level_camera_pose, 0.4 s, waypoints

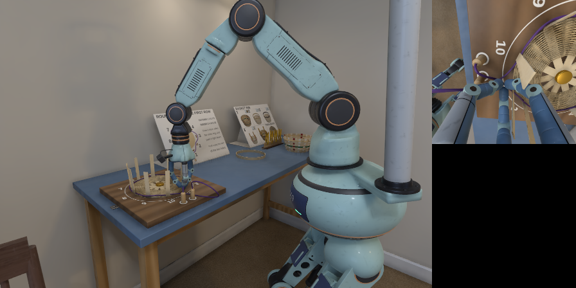R -119 335 801, 1 100 -1, -37 1 93, 3, tips 0 -10 147, 8 5 146, -9 5 146. Base. Camera 1198, 0 23 97, 100 0 0
R470584450501600499463501593003t500500500i500500500m500500500 B500500500

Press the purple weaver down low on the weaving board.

R470585450501600499463501593004
